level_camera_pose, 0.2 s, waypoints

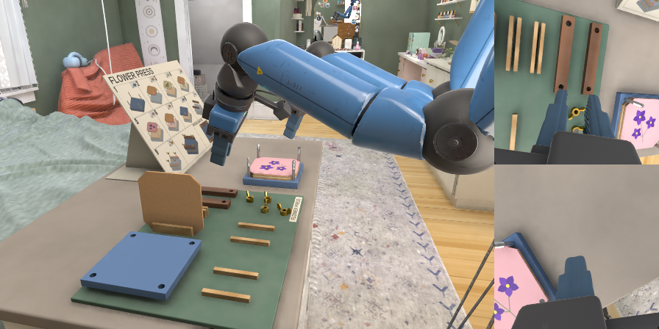R 114 279 975, -29 93 20, 57 0 82, 0. L -56 229 665, -23 89 38, 28 -31 91, 22. Base. Camera 362, -1 36 93, 100 2 0
R528570494471593520557500582000 L486557416477589538528469591022 B500500500

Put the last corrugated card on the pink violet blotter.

L478553407471592527530482594022
